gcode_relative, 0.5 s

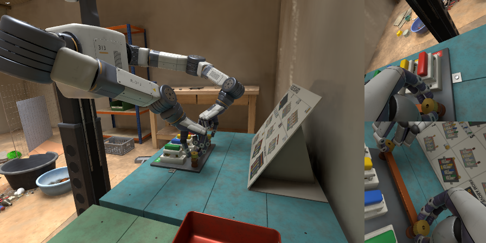R 515 -86 861, 0 0 -100, 75 66 0, 19, tips 13 29 124, 24 63 125, 5 64 125, -10 42 56, -22 42 51. L 511 113 861, 1 -1 -100, 90 45 0, 20, tips 17 -29 124, 24 -63 126, 6 -64 125, -10 -43 56, -22 -42 51. Base. Camera 734 -684 1138, -38 89 -25, 92 38 -5

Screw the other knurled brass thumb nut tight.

T1 G91 G1 X0.5 Y0.1 Z-0.2 A-0.1 B-0.1 C-48.0 S4.5
T2 G91 G1 X-0.1 Y-0.5 Z-0.4 A-0.1 B0.1 C-50.9 S5.1
T2 M100 (thumb) -1.8 -0.2 -0.1
